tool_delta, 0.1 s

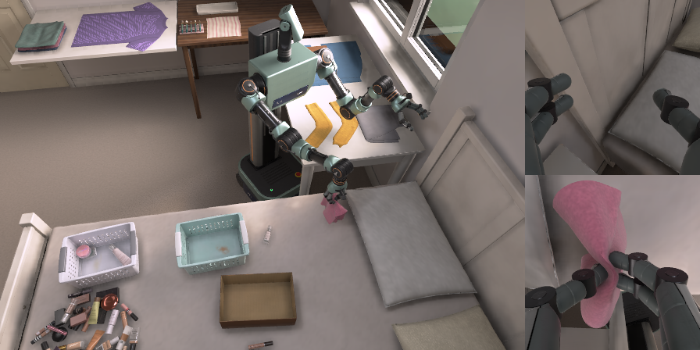R 338 1324 856, 1 100 -2, -97 0 -25, 1, tips 0 -12 143, 12 4 146, -12 8 143. L 718 1066 1120, 66 39 -64, -73 16 -66, 80, tips 0 49 145, 12 -48 146, -12 -48 147. Base. Camera 2131, 0 80 61, 100 0 0

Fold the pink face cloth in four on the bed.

R500504504500500500499t500526484i500474485m500485492 L500500500500500500501t500500500i500500500m500500500 B500500500
